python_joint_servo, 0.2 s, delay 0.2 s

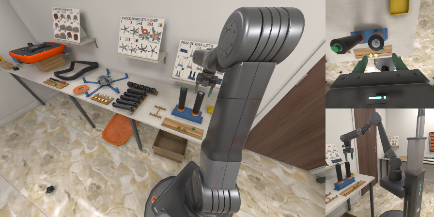R joints -45 31 77 0 72 23, 461 314 295, 0 0 -100, 38 -92 0, 72. Torso joints 451. Base. Camera -114 61 744, 47 51 -72, 73 -68 0
arm.servo_j([-0.792, 0.537, 1.346, -0.002, 1.262, 0.402])
arm.gripper.move(0.072)
torso.move(0.451)
base.move(0.000, 0.000, 0.000)

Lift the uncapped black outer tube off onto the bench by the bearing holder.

arm.servo_j([-0.779, 0.643, 1.264, -0.002, 1.235, 0.390])
